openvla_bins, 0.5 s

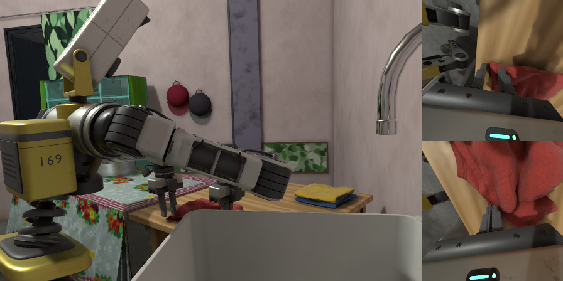R 48 247 1037, 0 99 16, 71 -11 70, 2. L -142 239 1147, 9 99 8, 71 -12 70, 28. Base. Camera 400, -5 -99 -12

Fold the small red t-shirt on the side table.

128 128 128 128 128 128 6 128 134 129 128 128 128 64 128 128 128
